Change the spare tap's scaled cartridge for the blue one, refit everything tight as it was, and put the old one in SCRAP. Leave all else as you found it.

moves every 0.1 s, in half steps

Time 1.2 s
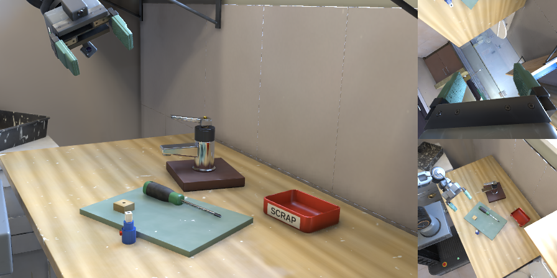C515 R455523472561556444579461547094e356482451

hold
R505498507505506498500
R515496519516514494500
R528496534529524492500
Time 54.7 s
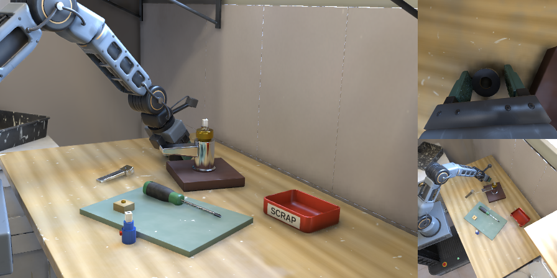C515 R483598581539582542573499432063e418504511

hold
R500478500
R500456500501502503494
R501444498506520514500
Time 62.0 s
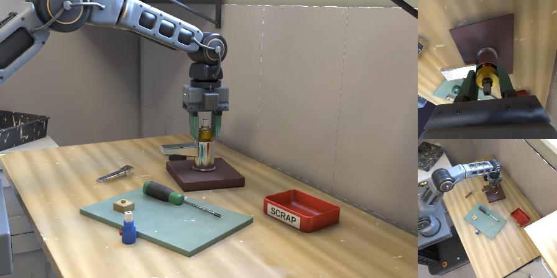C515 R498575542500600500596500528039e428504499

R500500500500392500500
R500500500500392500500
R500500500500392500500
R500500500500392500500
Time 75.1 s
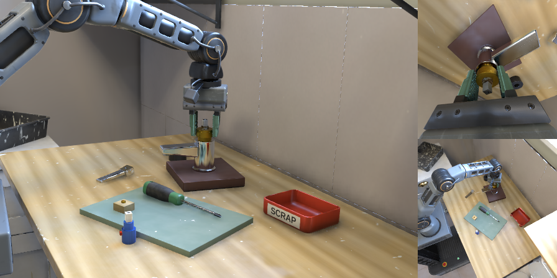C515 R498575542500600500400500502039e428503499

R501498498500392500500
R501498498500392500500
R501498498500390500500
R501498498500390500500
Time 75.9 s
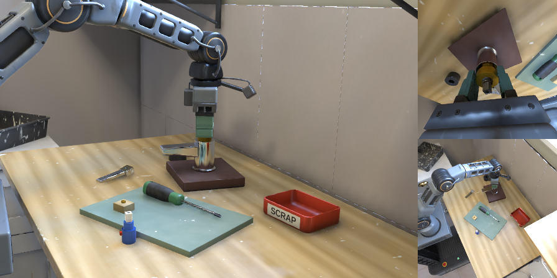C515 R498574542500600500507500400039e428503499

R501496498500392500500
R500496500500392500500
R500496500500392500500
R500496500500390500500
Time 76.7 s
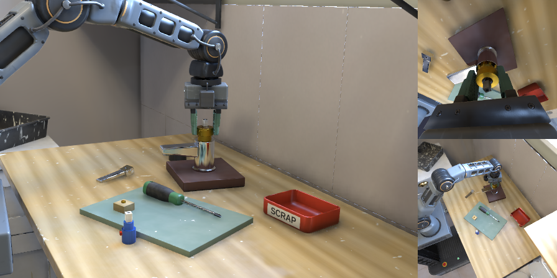C515 R498573542500600500599500517039e428503499

R500502500500390500500
R500500500500392500500
R500498500500392500500
R500498500500392500500
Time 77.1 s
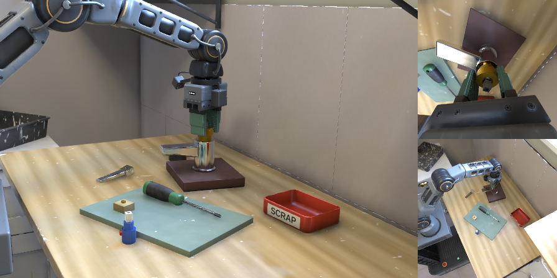C515 R498573542500600500554500584039e428503499

R500500500500392500500
R501500498500392500500
R501500498500398500500
R500498500500438500500
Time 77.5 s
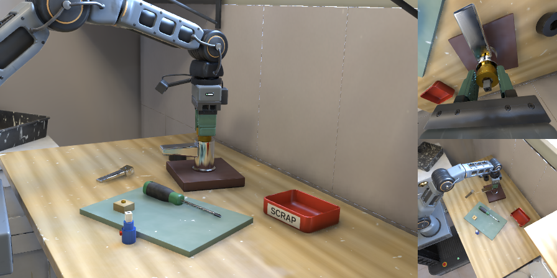C515 R499573542500600500476500597039e428503499

R498498499500480500500
hold
R500500500500500500500
R500498500
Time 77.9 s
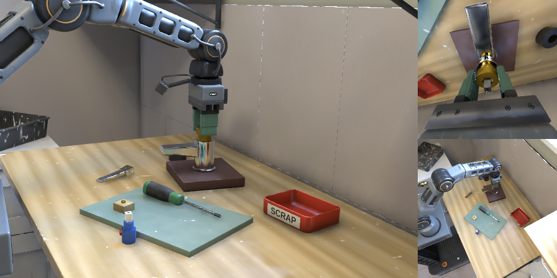C515 R498573542500600500467500594039e428503499

R500490500
R500478500
R500468500
R500462500
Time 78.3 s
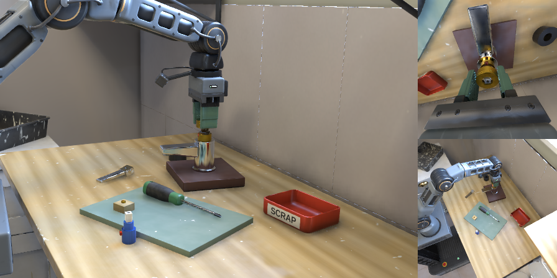C515 R498569542500600500467500594039e428502498

R500460500
R500462500
R500478500
hold
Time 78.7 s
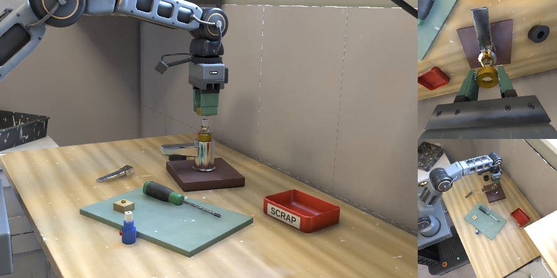C515 R498562542500600500467500594039e427501498

R500500500
hold
R501500498500502500500
R505500485500514500500
R510498465500530500500
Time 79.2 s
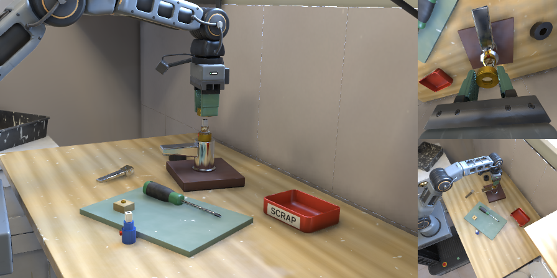C515 R499562540500600500474500597039e427501497

R517496442500552500500
R524496423500570500500
R528500414500580500500
R529502412500584500500
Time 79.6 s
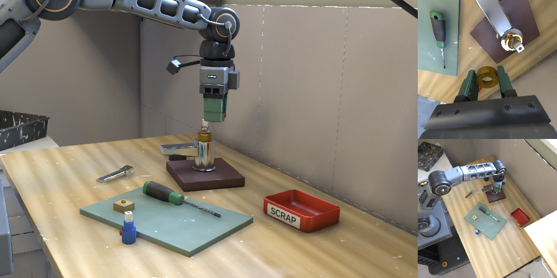C515 R504561523500600500529500596039e427498490

R526512419500586500500
R521526428500588500500
R517542446498588499500
R513558460498586499500
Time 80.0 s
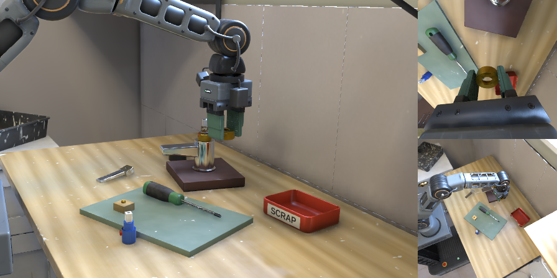C515 R509569508500600500582500557039e430498484

R507578477500586500500
R503590488500586500500
R502590496500578500500
R500584500500568500500
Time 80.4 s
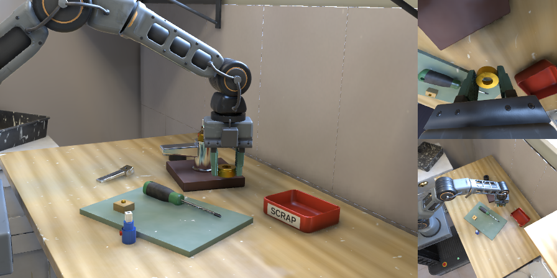C515 R509588506500600500600500499039e434503484

R500572500500546500500
R500558500500522500500
R500540500500508500500
R500524500500502500515
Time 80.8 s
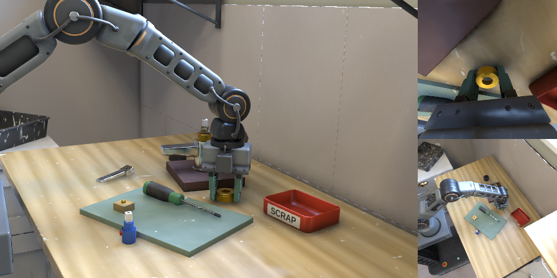C515 R510600506500600500598500482039e438508485

R500512500
hold
hold
hold
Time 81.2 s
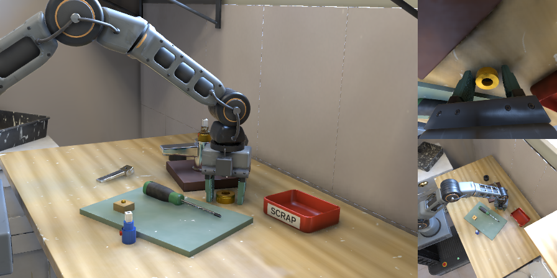C515 R510601506500600500598500482054e439508486

hold
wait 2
R500476500501502498500
R500452500502504496482
R499430502506514492500
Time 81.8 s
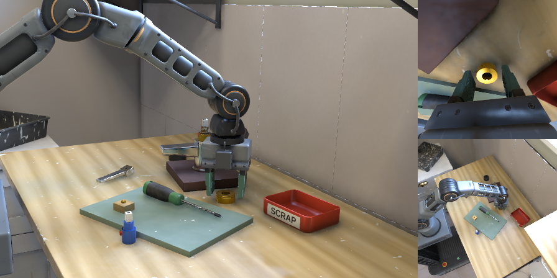C515 R510596506501600500598499481054e437506485

R503416504511524487500
R503398504515532483500
R502390510519538478500
R492394530525542476500
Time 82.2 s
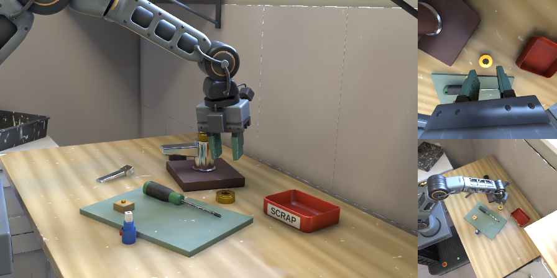C515 R510574507516598510590490458036e426494481

R482408556530546479500
R472438582532546480500
R466468599531542482500
R461488603531536486500
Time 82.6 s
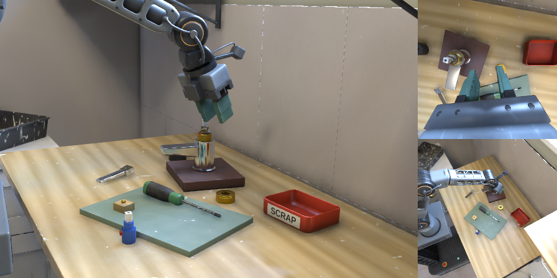C515 R504560524537590523568490428036e412486482

R462498597530530488500
R471500575522522491500
R483500549514514494500
R490500524508506497500
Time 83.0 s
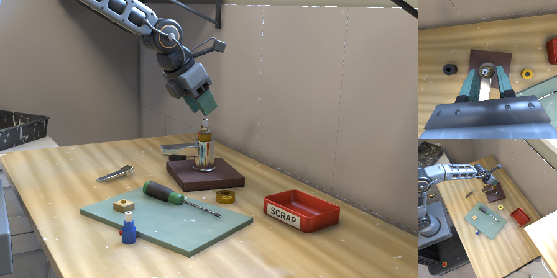C515 R498559541548582530554499416036e407484485

R497500507
hold
hold
hold
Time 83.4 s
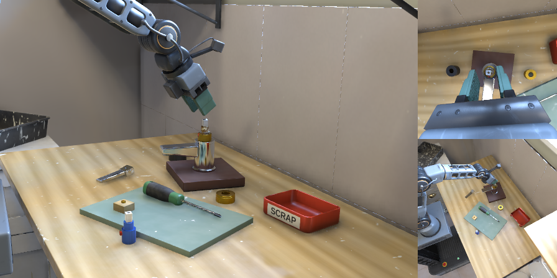C515 R498559542549582531554500416036e407484485

R509514504
R515528510
R514534509
R508532506
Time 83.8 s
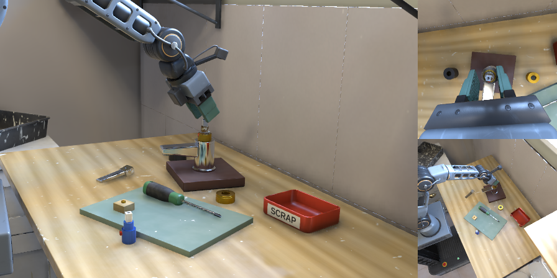C515 R500564543549582531554500416036e411486488

R504528502
R502524501
R500514500
hold
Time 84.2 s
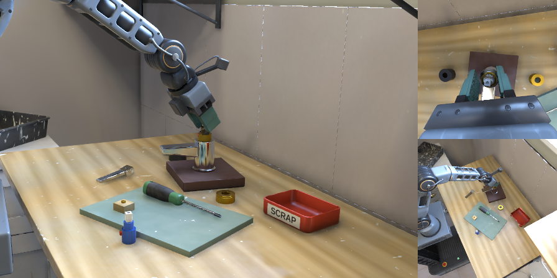C515 R501569544549582531554500416036e413488489

R500500500
R501500498500502500473
hold
R500500500
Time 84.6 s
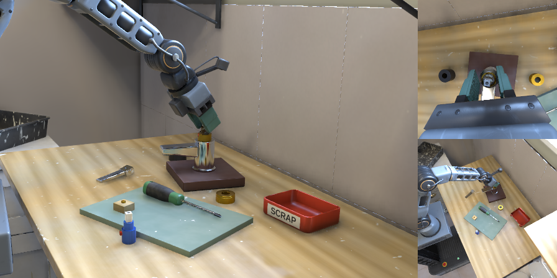C515 R501569544549582530553500415036e413488489

hold
hold
hold
hold
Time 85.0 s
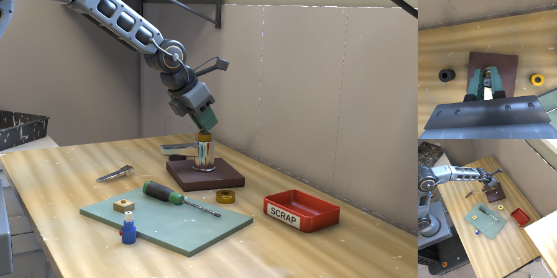C515 R501569544549582530553500415016e413488489

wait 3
R500492500
R500482500
R500470500
R500460500
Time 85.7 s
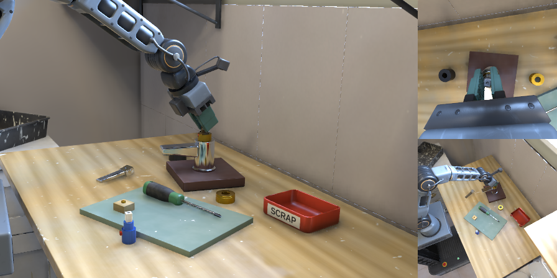C515 R501569544548582530553500415016e413488489

R500444500
R496440498
R492442494
hold
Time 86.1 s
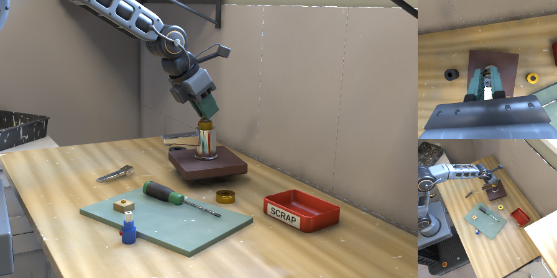C515 R501561544548583530553500415016e410486487

hold
hold
R496482498
hold
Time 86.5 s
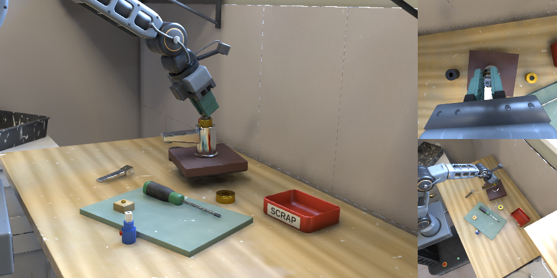C515 R501560544548582530553500415016e410486487

hold
R495484497
R495494497
R495506497
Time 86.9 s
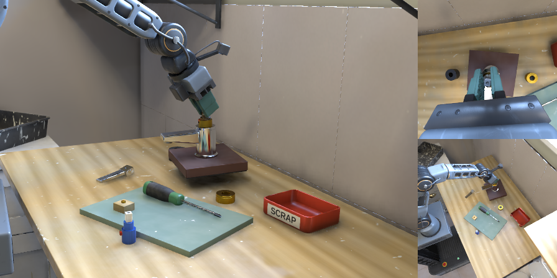C515 R501561544549582530553500415016e410486487

R495514496
R495512496
R495506496
R495500497
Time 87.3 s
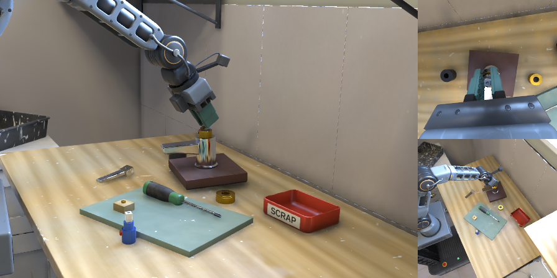C515 R501568544549582530553500415016e412487489

R495494497
R496506498500500500514
R496506498
hold
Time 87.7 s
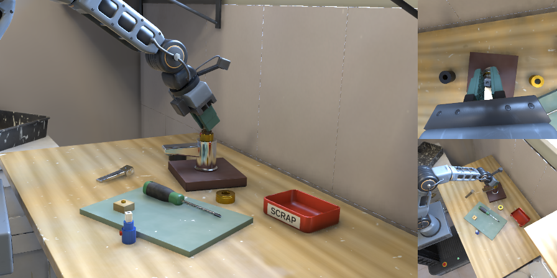C515 R502569544550581531553500415016e413488489

hold
hold
hold
hold
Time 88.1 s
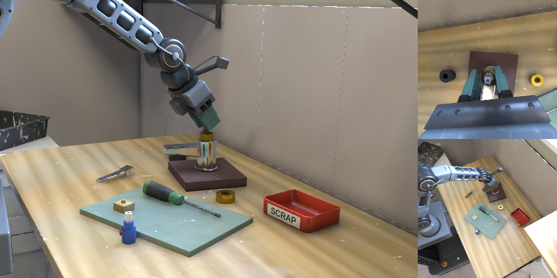C515 R501569544549582530553500415030e413488489

hold
hold
hold
R498502499499500502500
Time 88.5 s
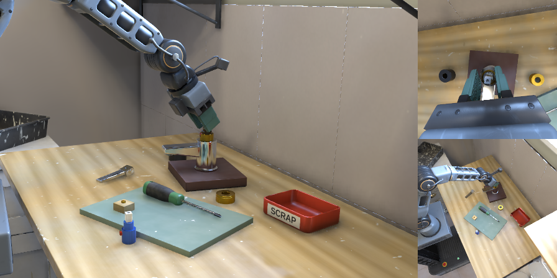C515 R501569544549582530553500415030e413488489

R498502499496500509500
R498502499490500515500
R497504496484500523500
R495504497481500531500
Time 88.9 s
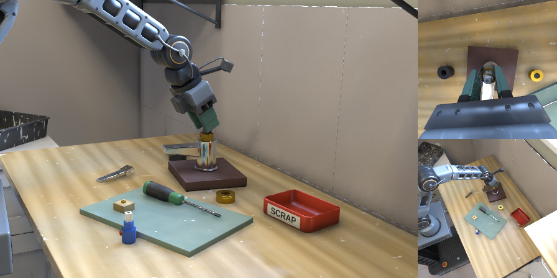C515 R500570543539589524553500415030e415490491

R496504498479500534500
R496504498479500534500
R495504496479500534500
R494502495480498532500
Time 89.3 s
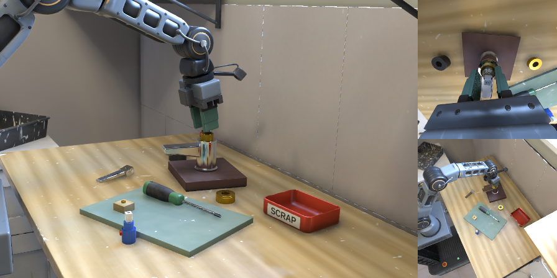C515 R499571543514599509553500415030e423497495

R495502497483498525500
R496502498488500516500
R498500499494500508500
R500500500498500504500
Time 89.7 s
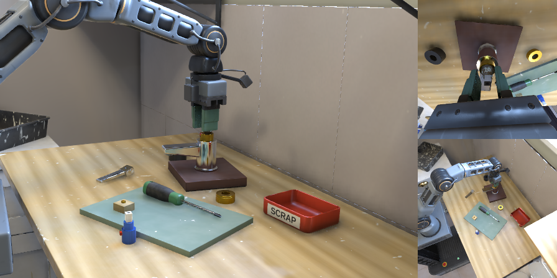C515 R498571542500600500553500416030e428503499

hold
hold
R504508502
R510516503500500500485
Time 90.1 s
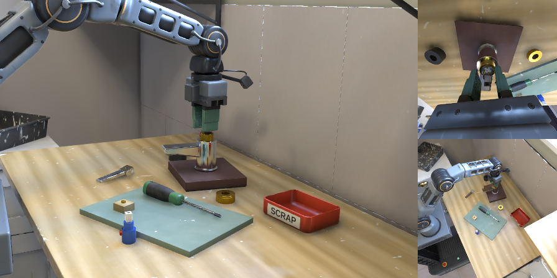C515 R499572543500600500553500415030e428503499

R508514502
hold
R500500500
hold
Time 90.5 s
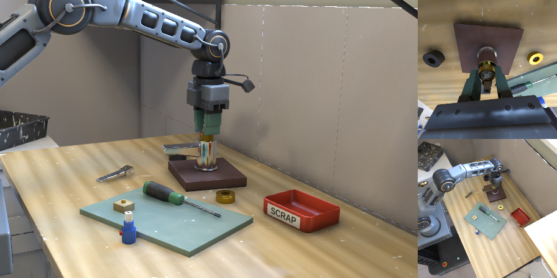C515 R500573543500600500553500415030e429505499

hold
hold
hold
hold
hold
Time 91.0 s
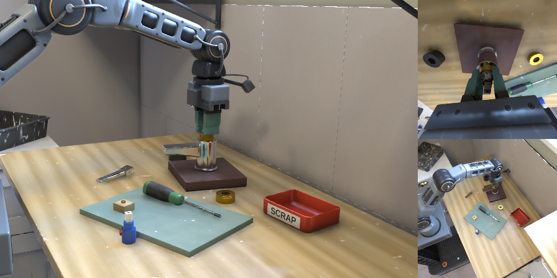C515 R500574543500600500554500416022e429505499

R500500500505502494490
R500500500508502488500
R500498500510500483500
R500498500512500479500
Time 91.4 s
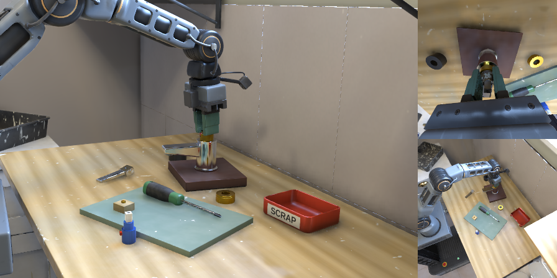C515 R500573543509599506553500415022e426501498

R500498500515500478500
R500498500515500478500
R502498501515500478500
R502498501516498477500
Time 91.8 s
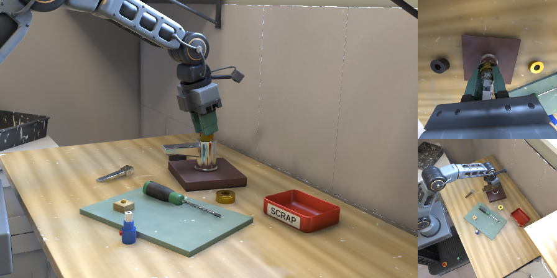C515 R500573543525596515553500415022e421495494

R502498501515498478500
R502498501510500483500
R502498501507500490500
hold
